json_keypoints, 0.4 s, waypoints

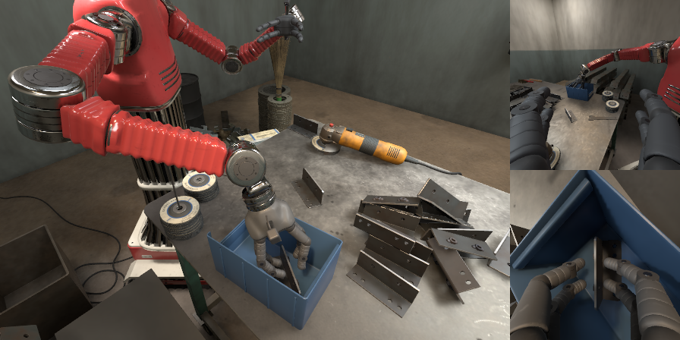R 488 -662 71, 35 -25 -90, -92 -25 -29, 27, tips 19 -21 146, 18 21 146, -18 21 147, -18 -22 146. L 500 50 365, -28 -96 -7, -96 28 -4, 126, tips 18 74 147, 18 -74 147, -18 -74 147, -18 74 147. Camera 443 -1013 575, -4 80 -60, 100 2 -3
{"right": {"points": [445.8, -631.9, 179.5, 509.4, -655.9, 77.9, 466.4, -667.6, 64.4], "thumb": [18.8, -21.4, 146.4], "index": [18.4, 21.1, 146.3], "middle": [-18.4, 21.1, 146.6], "ring": [-18.4, -21.7, 146.4]}, "left": {"points": [533.6, 164.6, 372.9, 430.2, 70.2, 361.5, 570.2, 29.0, 367.6], "thumb": [18.4, 74.0, 146.6], "index": [18.4, -74.1, 146.5], "middle": [-18.4, -74.1, 146.5], "ring": [-18.4, 74.1, 146.5]}}

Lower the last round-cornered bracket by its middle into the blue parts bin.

{"right": {"points": [459.8, -594.6, 254.7, 519.8, -619.2, 151.3, 478.8, -630.8, 139.7], "thumb": [18.8, -20.2, 146.4], "index": [18.4, 20.1, 146.2], "middle": [-18.4, 20.1, 146.6], "ring": [-18.4, -20.6, 146.4]}, "left": {"points": [533.6, 164.6, 372.9, 430.1, 70.3, 361.5, 570.2, 29.1, 367.6]}}
